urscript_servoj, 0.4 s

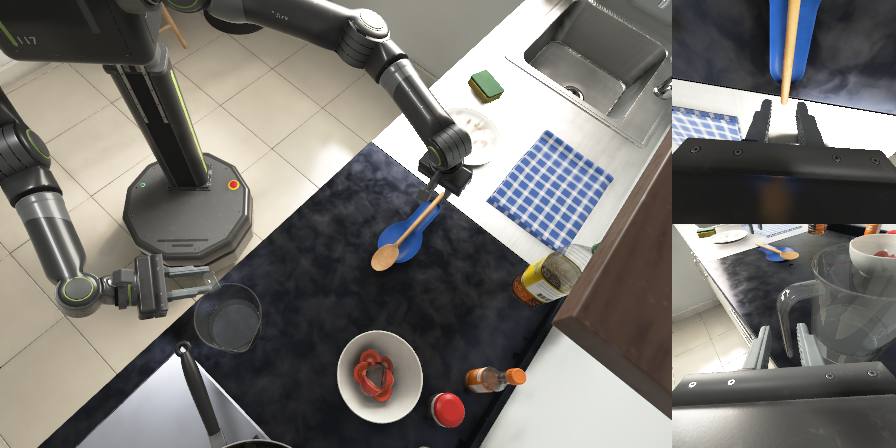R joints 57 -19 29 66 -73 88, 562 250 991, -20 92 -35, 98 22 0, 30. L joints 4 74 59 57 -82 109, 347 788 976, -8 28 -96, -70 -70 -14, 28. Torso joints 800. Camera 796 419 1779, -41 12 -91, 6 99 10
servoj([0.9868, -0.3365, 0.5043, 1.1479, -1.2686, 1.5435]) # right
rq_move(186) # right
servoj([0.0755, 1.2951, 1.0369, 1.0015, -1.4347, 1.9056]) # left
rq_move(190) # left
set_torso([0.800])

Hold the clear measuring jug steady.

servoj([1.1048, -0.3548, 0.3020, 1.2281, -1.2129, 1.4528]) # right
servoj([0.0742, 1.2957, 1.0389, 1.0024, -1.4347, 1.9072]) # left
